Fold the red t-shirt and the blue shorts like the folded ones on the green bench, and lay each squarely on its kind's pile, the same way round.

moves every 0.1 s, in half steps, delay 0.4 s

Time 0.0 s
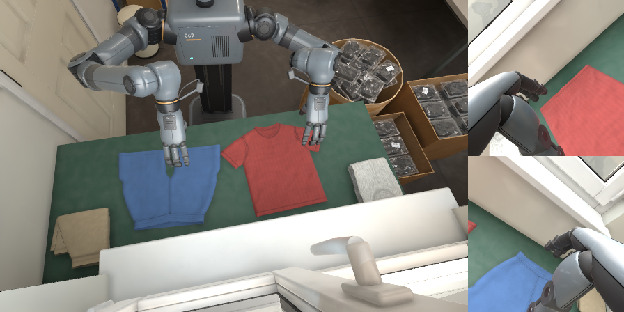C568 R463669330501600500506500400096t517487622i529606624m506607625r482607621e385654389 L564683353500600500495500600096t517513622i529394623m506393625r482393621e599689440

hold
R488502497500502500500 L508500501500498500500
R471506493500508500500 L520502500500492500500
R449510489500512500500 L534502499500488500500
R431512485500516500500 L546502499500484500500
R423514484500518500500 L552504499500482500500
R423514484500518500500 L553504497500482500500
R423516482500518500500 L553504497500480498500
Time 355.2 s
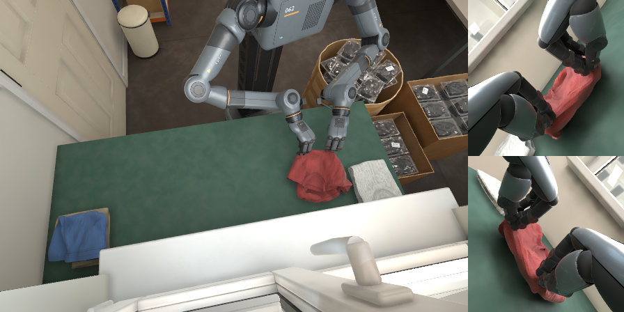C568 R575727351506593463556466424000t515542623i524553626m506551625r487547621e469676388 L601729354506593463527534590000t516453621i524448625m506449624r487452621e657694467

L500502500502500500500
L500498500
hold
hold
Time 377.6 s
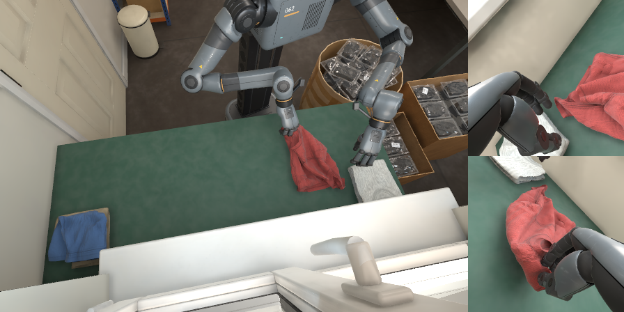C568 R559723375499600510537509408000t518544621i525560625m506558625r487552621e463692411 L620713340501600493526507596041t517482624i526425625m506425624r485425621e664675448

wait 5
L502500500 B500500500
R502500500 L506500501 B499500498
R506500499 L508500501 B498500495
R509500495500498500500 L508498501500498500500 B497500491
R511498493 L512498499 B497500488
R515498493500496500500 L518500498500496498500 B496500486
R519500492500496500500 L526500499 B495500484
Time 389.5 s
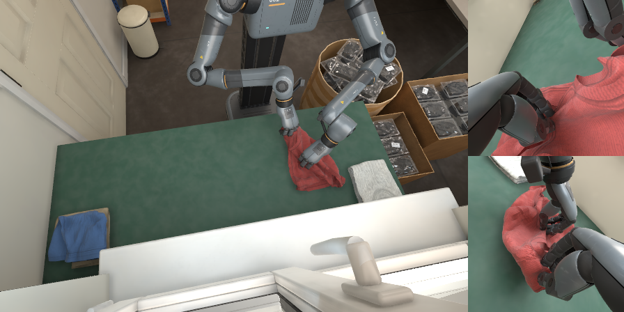C568 R559722374499599510537510408000t518544621i525560625m506558625r487552621e468697423 L579737344500600500576500565000t517461622i524445624m506445624r487450621e647679434

R497484490496500500500 L514466503500486500500
R497482488496500500500 L518466504500486500500
R497480488494500499500 L521466506500486500500m500511495
R495478485494500499500 L523468506500486500500
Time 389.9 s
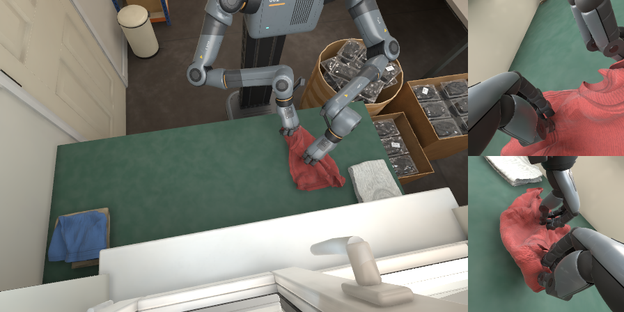C568 R558719372499600508538508408000t518544621i525560625m506558625r487552621e468696422 L581728345500600500572500569000t517461622i524445624m506445624r487450621e650677435

R496476483496500500500 L525470507500486500500r500501500
R496476481496500500500 L528470505500486500500i498521490
R496476481494500499500 L527472507500486500500
R498480484 L521478506500488500500
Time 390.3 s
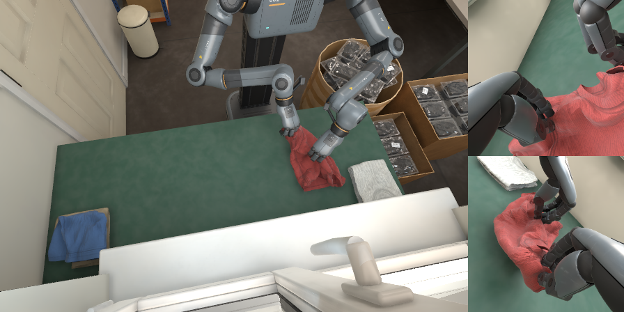C568 R558715370499600504538504407000t518544621i525560625m506558625r487552621e468695420 L585721346500600500564500577000t516460622i524445624m506445624r487450621e653676437

R499484488498500500500 L518486504500492498500t506468483
hold
L502498500
hold
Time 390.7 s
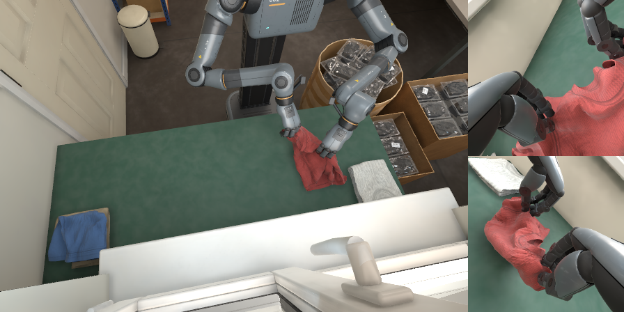C568 R557710365500600501538501407000t518544621i525560625m506558625r487552621e468693418 L591715347500600500555500583000t516460622i524445624m506445625r487451621e657674440

hold
hold
hold
hold
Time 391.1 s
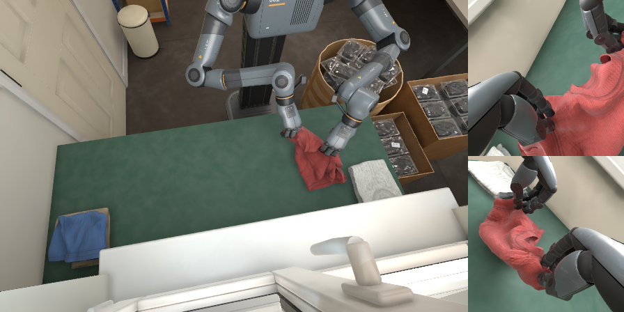C568 R557708364500600500538500407000t518544621i525560625m506558625r487552621e468693417 L592713348501600500553500585000t516460622i524445624m506445625r487451621e658673441

hold
R500502502 L505506509500492500500
R500508504 L513510515500484502500
R501512508 L520516522500480502500
R501516510 L521520526500474500500m500512494
R503518510 L519526528500472500500
R503518508498500498500 L519528528500472500500
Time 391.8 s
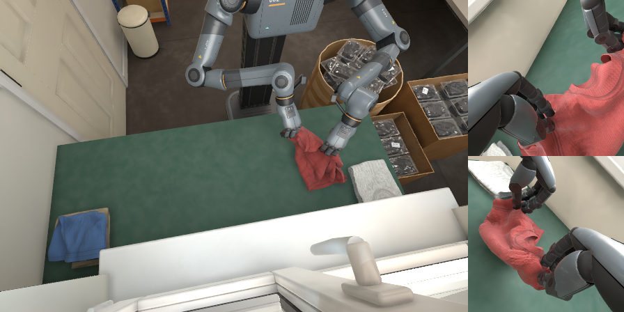C568 R557709365500600500538500407000t518544621i525560625m506558625r487552621e468693418 L594715349500600500548500588000t516460622i524445624m506445625r487451621e658675443

R501518508 L518530526500472500500
R501518508 L516530524500474500500
R503518508 L514534523500476500500
R503520508 L512538523500478498500
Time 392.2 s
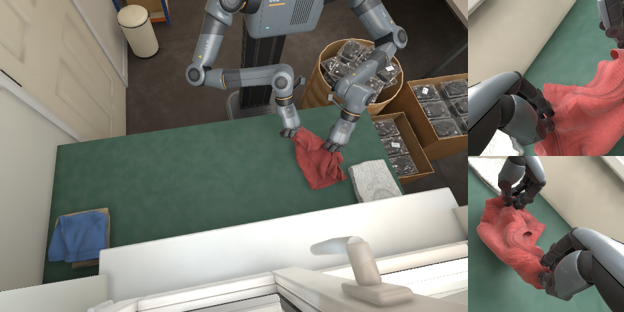C568 R557713367500600500538500407000t518544621i525560625m506558625r487552621e467694420 L598720355499600500529500596000t516460622i524445624m506445625r487451621e660679450

R503520508 L510540523500478498500e496518522
R503518508 L508538521500478500500
R503514506 L507532515500482500500
R504510504 L505524511500488500500
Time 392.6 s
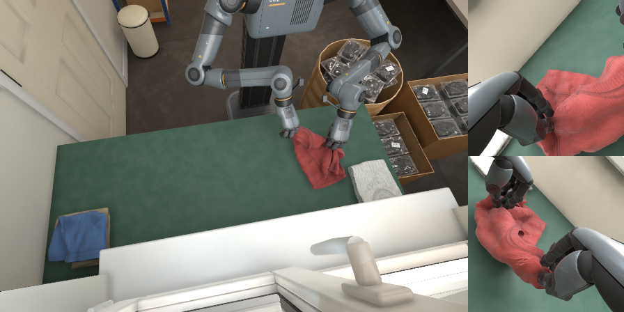C568 R558717368501600499538499407000t518544621i525560625m506558625r487552621e467696422 L601727360500600500511500599000t516460622i524445624m506445625r487451621e659684457

R502506502 L502512504500494500500
L500504502
hold
hold
